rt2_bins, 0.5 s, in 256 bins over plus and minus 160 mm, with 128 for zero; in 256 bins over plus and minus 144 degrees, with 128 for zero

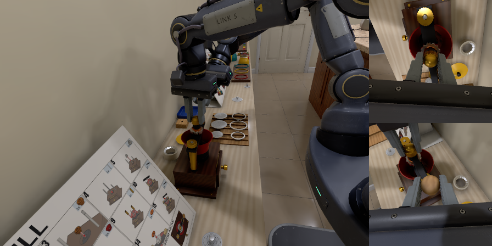R 516 -57 1019, 31 70 -64, 92 -40 0, 29. L 515 39 1008, 1 0 -100, 97 -24 1, 24. Base. Camera 394 531 1285, 26 -83 -50, -96 -25 -9

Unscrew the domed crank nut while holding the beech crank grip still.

0 128 128 128 128 128 128 214 128 128 131 128 128 155 176 128 128 128
